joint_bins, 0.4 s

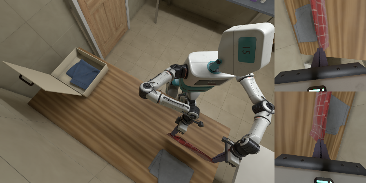R joints 119 52 -99 116 83 -97 3, 485 -281 195, 41 -26 -88, 74 -47 48, 2. L joints 100 6 -81 55 -95 76 -74, 658 -27 195, 39 -27 -88, -73 50 -47, 2. Torso joints 268. Base. Camera 493 -523 1119, -33 -1 -94, 2 100 -1

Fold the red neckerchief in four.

124 127 114 123 95 141 126 1 119 120 128 111 118 96 120 1 129 128 128 128
